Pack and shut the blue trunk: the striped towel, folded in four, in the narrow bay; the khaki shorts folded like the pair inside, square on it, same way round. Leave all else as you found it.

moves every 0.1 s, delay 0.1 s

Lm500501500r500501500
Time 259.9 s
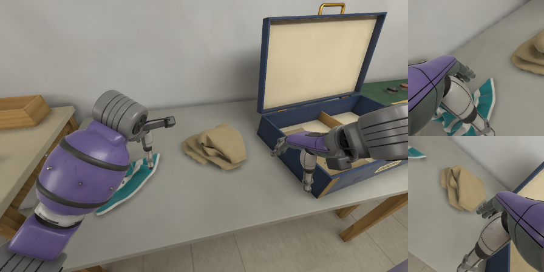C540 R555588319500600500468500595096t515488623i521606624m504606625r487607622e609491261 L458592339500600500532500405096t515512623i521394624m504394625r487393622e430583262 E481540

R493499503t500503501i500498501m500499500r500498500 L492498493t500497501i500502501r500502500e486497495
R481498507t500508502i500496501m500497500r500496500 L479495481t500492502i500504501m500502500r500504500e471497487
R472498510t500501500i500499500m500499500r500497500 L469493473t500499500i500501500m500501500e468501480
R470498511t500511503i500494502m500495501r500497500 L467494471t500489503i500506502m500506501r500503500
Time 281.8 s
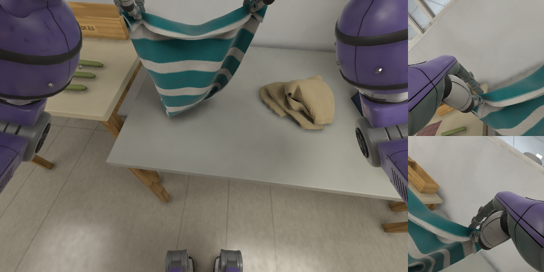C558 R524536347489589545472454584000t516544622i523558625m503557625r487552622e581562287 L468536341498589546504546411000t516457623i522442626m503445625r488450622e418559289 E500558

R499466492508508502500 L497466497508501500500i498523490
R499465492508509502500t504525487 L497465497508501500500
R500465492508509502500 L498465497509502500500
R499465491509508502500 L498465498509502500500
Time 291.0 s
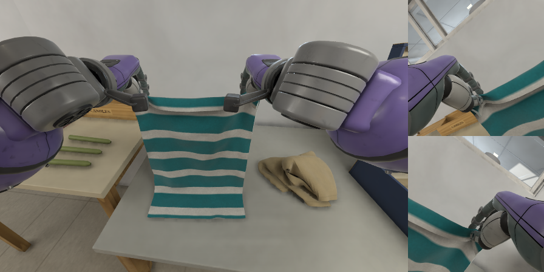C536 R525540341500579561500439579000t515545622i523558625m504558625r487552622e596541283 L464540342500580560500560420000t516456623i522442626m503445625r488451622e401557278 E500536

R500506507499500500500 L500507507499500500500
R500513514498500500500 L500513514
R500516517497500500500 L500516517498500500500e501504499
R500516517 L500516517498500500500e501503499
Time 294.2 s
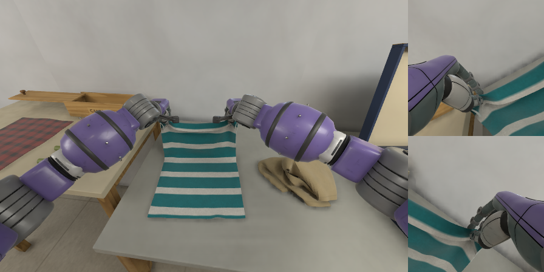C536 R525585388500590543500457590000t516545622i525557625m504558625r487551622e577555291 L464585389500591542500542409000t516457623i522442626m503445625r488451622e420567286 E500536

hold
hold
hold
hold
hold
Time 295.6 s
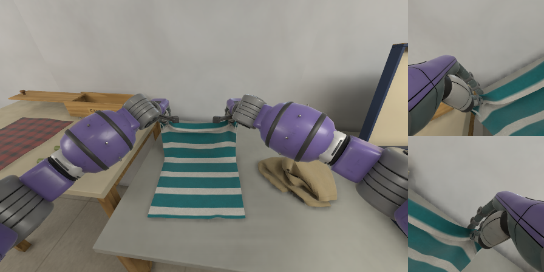C536 R525585388500590543500457590000t516545622i525557625m504558625r487551622e577555291 L464585389500591542500542409000t516457623i522442626m503445625r488451622e420567286 E500536

R500508485496500500500 L500508485496500500500
R500509482496500500500 L499509482496500500500
R499509482496500500500 L499509482496500500500
R499510483495500500500 L499510483495500500500
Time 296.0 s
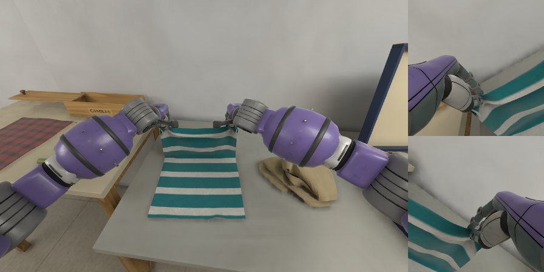C536 R525588382500592538500462592000t516545622i525557625m504558625r487551622e580557289 L464588382500592538500538408000t516457623i522442626m503445625r488451622e417568284 E500536

R500510483495500500500 L500510484495500500500
R500509483495500500500 L500509483495500500500
R499509483495500500500e507500497 L499509482495500500500e491501494
R499509483496500500500e506499497 L499510483496500500500e491501494
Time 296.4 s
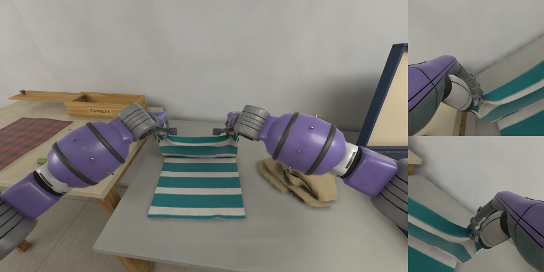C536 R525592374500595532500468595000t516545622i525557625m504558625r487551622e583558287 L464592374500595532500532405000t516457623i522443626m503445625r488451622e414570281 E500536

R499509483496500500500 L500510484496500500500
R500510483495500500500 L500510483495500500500
R500510483495500500500 L499509483495500500500
R499510483495500500500 L499510482495500500500
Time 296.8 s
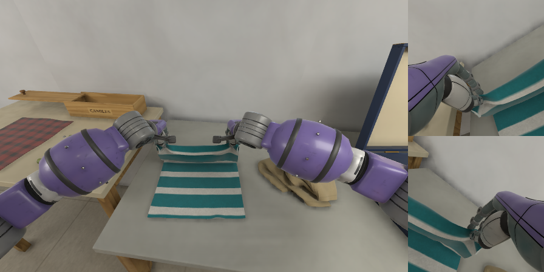C536 R524597365500597525500475597000t516545622i525557625m504558625r487551622e586559285 L463597366500597525500525403000t516457623i522443626m503445625r488451622e410571278 E500536

R499509483496500500500 L500510483496501500500r500501500
R500511484496500500500m501490496 L500511485496500500500
R500513485496500500500 L499512485495500500500
R499513486495500500500 L500512486495500500500
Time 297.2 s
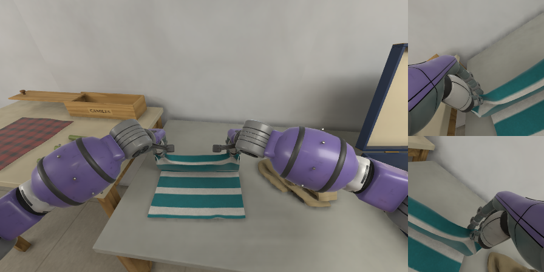C536 R524601359500598520500480598000t516545622i525557625m504557625r487551622e587561284 L464601359500598519500519402000t516457623i522443626m503446625r488451622e409573275 E500536

R499512487495500500500 L500513486496500500500
R500513486496500500500 L500514486496500500500
R500513486496500500500e503502497 L499513486496500500500
R500513486496500500500e503501497 L499513486496500500500
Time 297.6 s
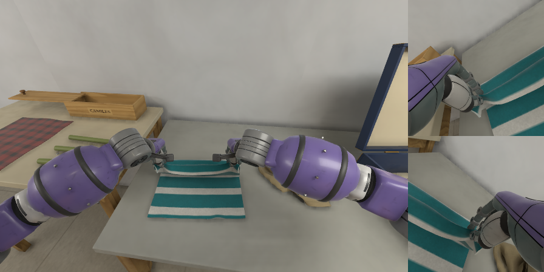C536 R524607353500599513500487599000t516545622i525556625m504557625r487551622e589563282 L463607353500599513500513401000t516457623i522443626m503446625r488452622e407575273 E500536

R500513486496500500500 L500513486496500500500
R500514485496500500500 L500513486495500500500
R499513486496500500500 L500512487496500500500
R499512487496500500500 L499513486496500500500
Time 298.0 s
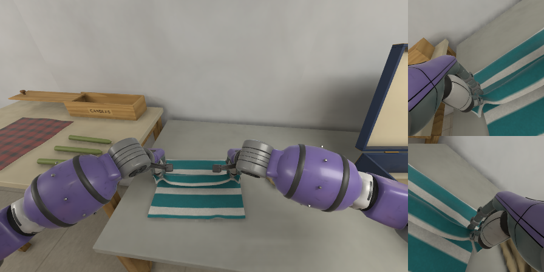C536 R524613346500600508500492600000t516545622i525556625m504557625r487551622e590565280 L463613347500600507500507400000t516457623i522443626m503446625r488452622e405577270 E500536

R499513486495500500500 L499513486496500500500e495501495
R500513486495500500500 L500512486496500500500
R500512487496500500500 L500512486496500500500
R500511489 L500512489
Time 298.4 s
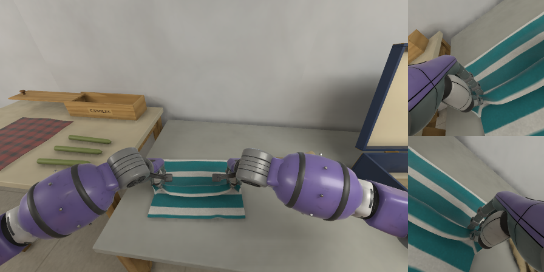C536 R523618340500600501500499600000t516545622i525556625m504557625r487551622e590567279 L463618340500600501500501400000t516457623i522443626m503446625r488452622e404577268 E500536

R500510491 L500510492
R500509492 L500509492
R500509492 L500509492
R500509492 L500509492
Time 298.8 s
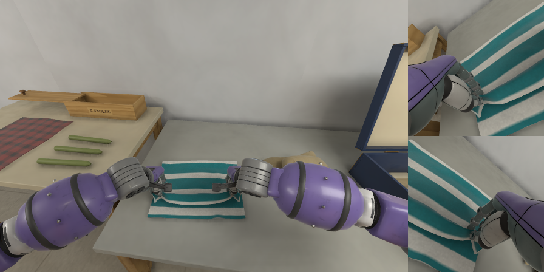C536 R523623336500600500500500600000t516545622i525556625m504557625r487551622e591569277 L463623336500600500500500400000t516457623i522443626m503446625r488452622e403579265 E500536

R500509493 L500509492
R500510492e502502497 L500509492
R500508493 L500508493
R500505496 L500506495
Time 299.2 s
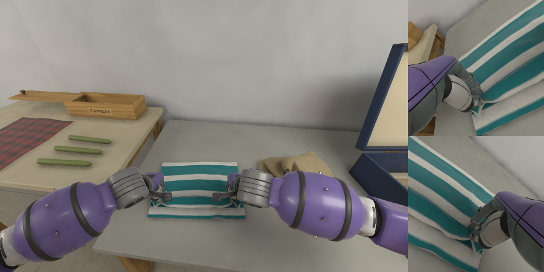C536 R523627332500600500500500600000t516545622i525556625m504557625r487551622e592571275 L463627333500600500500500400000t516457623i522443626m503446625r488452622e402581262 E500536

hold
hold
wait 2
E500511
E500534
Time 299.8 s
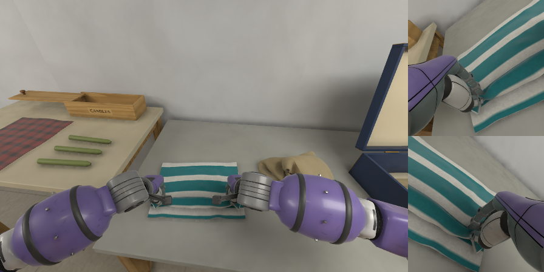C536 R523628332500600500500500600000t516545622i525556625m504557625r487551622e592571275 L463628332500600500500500400000t516457623i522443626m503446625r488452622e402581261 E500536

E500556
E500563
E500549
hold
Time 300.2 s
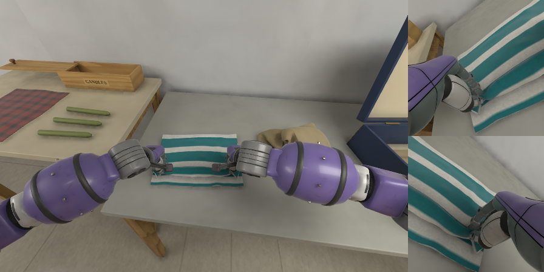C547 R523624333500600500500500600000t516545622i525556625m504557625r487551622e592567276 L463624333500600500500500400000t516457623i522443626m503446625r488452622e402577263 E500547

hold
hold
hold
hold
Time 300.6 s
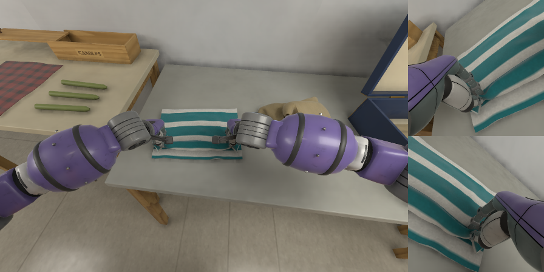C552 R523622334500600500500500600000t516545622i525556625m504557625r487551622e592565277 L463622335500600500500500400000t516457623i522443626m503446625r488452622e402575264 E500552

hold
R500502499 L500503500
R500504498 L500505499
R500506498 L500506498
R500506498 L499506498
R500505498t502519492i495485494m500492497r500501500 L499506498t502478490i498517493m502507497r499498500
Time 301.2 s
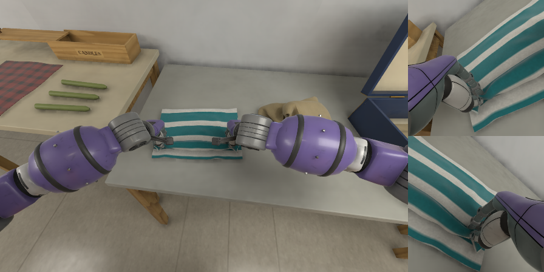C552 R523623334500600500500500600000t516545622i525556625m504557625r487551622e592566277 L463623334500600501500501400000t516457623i522443626m503446625r488452622e402576264 E500552

R500503497t500503499i496494498m500498499r500505500 L499504497t500494497i498507497m501501499r499494500
R500503497t500491502i497501500m500502500r500508500 L500503497t499507501i499499499m501496500r500490500
R501503497t500490502i497501499m501501500r500506500 L500503497t499506501i498500499m500498500r500493500
R501502497t500486502i498504499m501505500r500507500 L500502497t499510501i499495499m500493500r500492500
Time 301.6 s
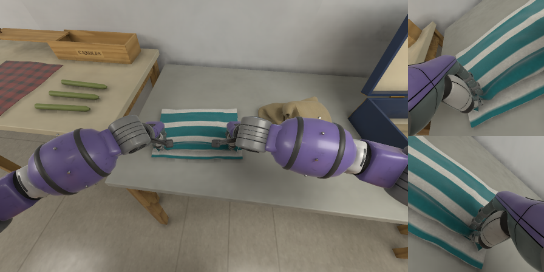C552 R523624333500600500500500600000t515543623i523558626m503558625r487556622e592567277 L463623333500600501500501400002t515460624i522443626m504444625r487446622e402576263 E500552

R500501497i498503499m501503500r500502500 L500501496t500505500i499497499m500495500r500497500
R500501496t500489501i499507500m500507500r500505500 L500501496t500507500i500493499m500491500r500494500
R500500497t500498500i499505500m500505500r500503500 L499501497t500502500i500496500m500494501r500497500
R500500497t500498500i500507500m500508500r500506500 L500501497t500505500i500493500m500491501r500494500
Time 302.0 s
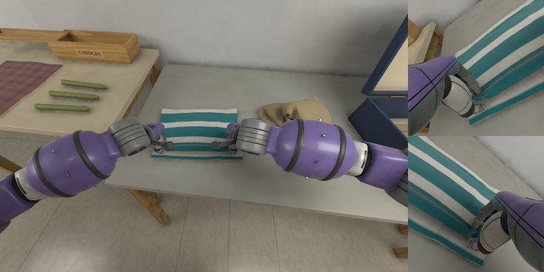C552 R523624332500600500500500600018t515529625i520562625m504562625r487561622e592567276 L463624332500600500500500400015t515468624i521438625m504438624r487439622e401576262 E500552

R500500498i500506500 L500501498i500494500m500492501
R500501498t500497500i500507500m500508500r500505500 L500501498t500505500i500492500m500490500r500494500
R500501497t500497500i500506500 L500501497
R500500497t500495500i501506500m500507500r500505500 L500501497t500505500i500493500m500492500r500495500
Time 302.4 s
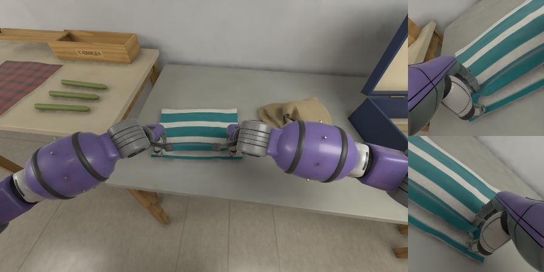C552 R523624330500600500500500600028t515527625i520570625m504570625r487567622e593567276 L463624331500600500500500400028t515473624i521431624m504430625r487433622e401576262 E500552

R500500497i501505500 L500501497t500505500i500494501m500493501r500495500
Rt500495499i501506500m500506500r500505500 L500500497t500505500i500494501m500493501
R500501498t500495499m500505500r500504500 L500500498t500505500i500494501m500494501r500495500
R500501497t500495500i500505501m500505500r500504500 L500501498t500504500m500495501
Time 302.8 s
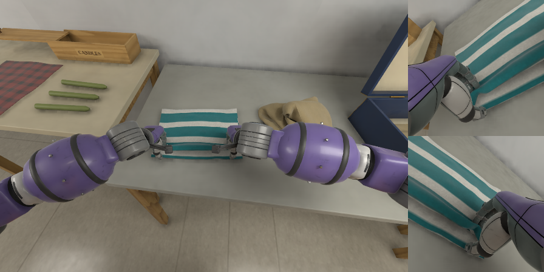C552 R523624329500600500500500600039t515522624i521577625m504576625r487573622e593567275 L463624329500600500500500400041t515478624i521423625m504422625r487427622e400576261 E500552

R500500497 L500501498
Ri500501501 Li499500499m500498500
Ri500499500m500500501 Li499502499m501500500
R500501500i500498500m500496501 L500501500i500503500m500501500
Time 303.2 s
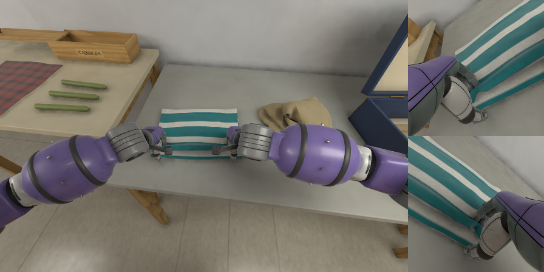C552 R523624328500600500500500600049t515517624i521581626m504581625r487576622e593568275 L463624329500600500500500400048t514482624i521419625m504419625r487423622e400576260 E500552

Ri500497500 Li500503500m500502500
Ri500497500m500495500 Li500503500m500503500
Ri500497500 Li500503500
Li500503500m500503500
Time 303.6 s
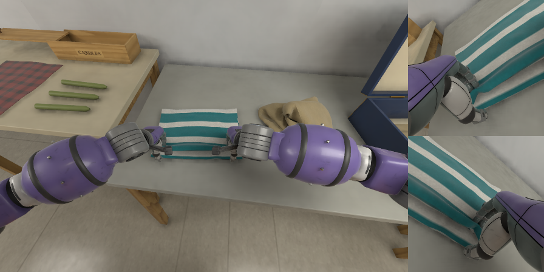C552 R523624328500600500500500600045t515517624i521578626m504577626r487576622e593568275 L463624329500600500500500400046t514482624i521421625m504421625r487423622e400576260 E500552

R500498500i500498500 L500499499i500503501m500503501
R500494499 L500494499
R500490499m499499500 L500490499
R500488499m500501500 L500488499e497493504
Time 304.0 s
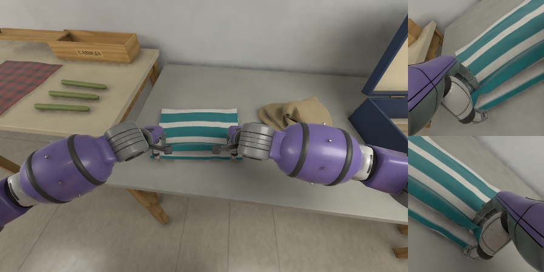C552 R523622328500600500500500600044t515517624i521576626m504575625r487576622e594567275 L463622328500600500500500400043t514482624i521424626m504424626r487423622e400576260 E500552

R500488499m500501500 L499488499i500500499m500500499
R500488499 L500488499i500499499
R501486499i500501500e503491503 L499486498
R505482497e507488501 L495482497m500499500
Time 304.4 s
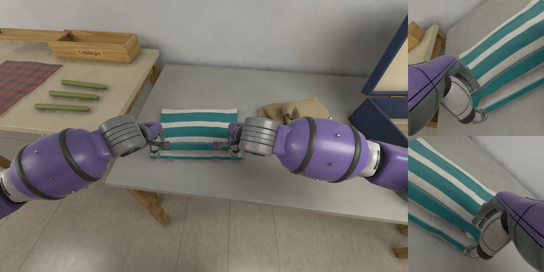C552 R523616327500600500500500600044t515517624i521576626m504576625r487576622e595564276 L462616327500600500500500400043t514482624i521424625m504424625r487423622e398573262 E500552

R508479495e510488499 L492479495
R510477494 L491477494
R509477494 L491477494
R509477495 L491477495
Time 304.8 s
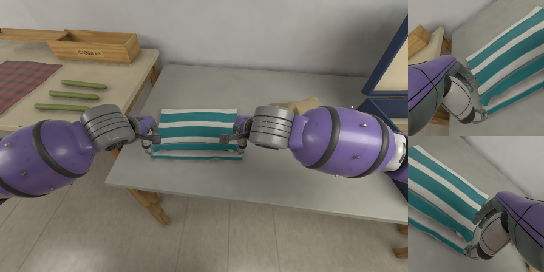C552 R527607325500600500500500600044t515517624i521577626m504576625r487576622e598560275 L459608325500600500500500400044t514482624i521424625m504424625r487423622e395570261 E500552

R508482495 L492481496
R504490497 L496490498
R501497499
hold
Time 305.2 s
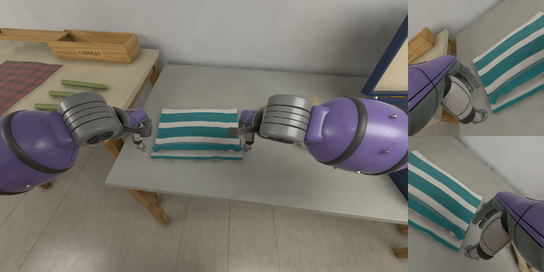C552 R529601323500600500500500600044t515517624i521577626m504576625r487576622e601557274 L457601324500600500500500400044t514482624i521424625m504424625r487423622e392566261 E500552

hold
R496508505t500501500i500499500m500499500 L504508505t501498500r500501500
R492516510r500499500 L509516510t501494499i500503500m500502500
R490520512t501505499i500496499m500498499 L511519512t501499500i501500500m500501500
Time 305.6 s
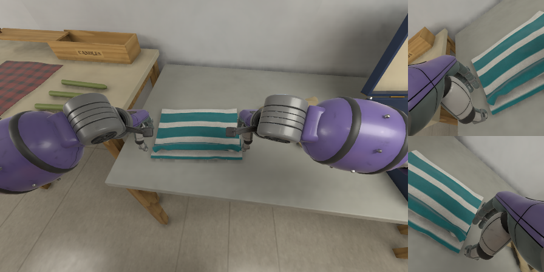C552 R528603325500600500500500600044t515517624i521576626m504576625r487576622e601557275 L458604326500600500500500400043t515482624i521424625m504424625r487424622e393567261 E500552

R490519512t500502500i500498500m500498500r500498500 L510518512t500494499i500503500m500502500r500502500
R490518511t500504500i500497500e489507506 L510519511t500501500i500501500
R490518512t500501500i500499500r500498500e489506506 L511518511t500497500i500502500r500502500
R490519512t500503500i500498500m500499500 L511518512t500502501m500502500
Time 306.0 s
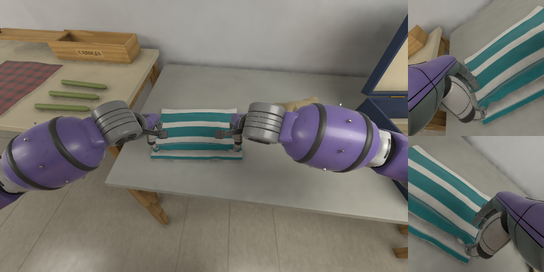C552 R524612330500600500500500600038t515521624i521573625m504574625r487575622e595562277 L463612330500600500500500400037t515478624i521426625m504426625r487426622e399572264 E500552

R491518511t500499500i500499500 L510518511t500497500i500502500m500501500
R495513506t500499500i500501500 L506514506t500502500i500501500m500501500
R498510502i500501500 L502510502
R501508500 L500508500i500499500
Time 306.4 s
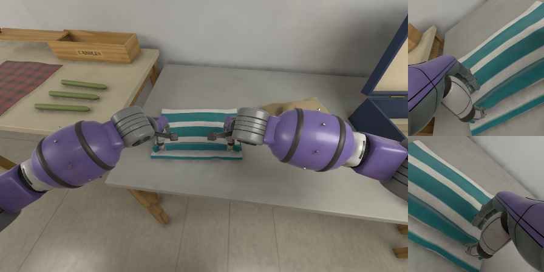C552 R521619334500600500500500600037t515521624i521573625m504573625r487574622e591565279 L466619334500600500500500400035t515478624i521428625m504427625r487426622e404576266 E500552

R500507500 L500507499e499500500
R500508500 L500508500
R500508500 L499507501
R500507500 L500508500
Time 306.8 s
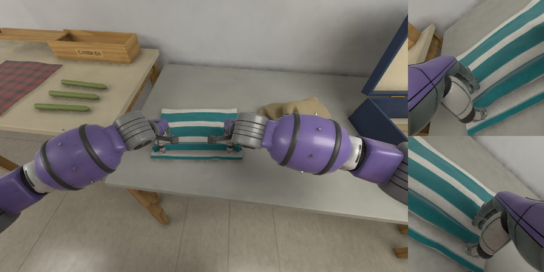C552 R521622334500600500500500600037t515521624i521573625m504573625r487574622e590567278 L466622334500600500500500400038t515479624i521427625m504427625r487426622e404576265 E500552

R500507500 L500507499
L500504500
L500502500r500502500
R500501500 Lt500495500i500502500m500501500r500505500
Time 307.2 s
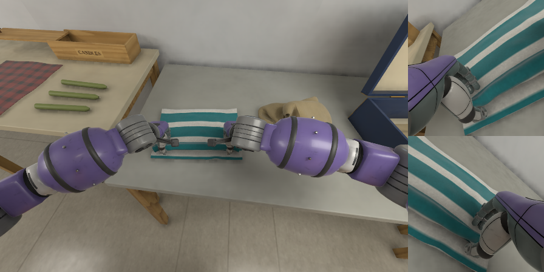C552 R521624334500600500500500600037t515521624i521573625m504573625r487574622e590568278 L466624334500600500500500400037t515479624i521427625m504427625r487427622e404577265 E500552

Lt501491499i500504500m500502500
hold
Li500503500m500503500r500503500
Rt500501500i500498500m500498500r500498500 Lt499500500r500503500
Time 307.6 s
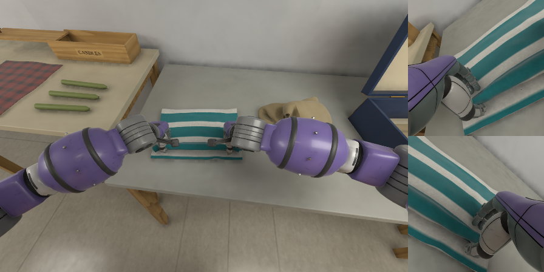C552 R521624334500600500500500600037t515521624i521573625m504573625r487574622e590568278 L466624334500600500500500400027t516472623i521430625m504429625r487431622e404577265 E500552

Rt500505500i500497500r500494500 Lr500502500
Rt501514498i500492499m500496499 Lt499504501i500499500m499500500r500498500
Rt502520495i500489497m500494498r500495500 Lt500505501m500499500r500496500
Rt501516496i500490498m500494499r500496500 Lt500503501i500501500m500501500r500498500
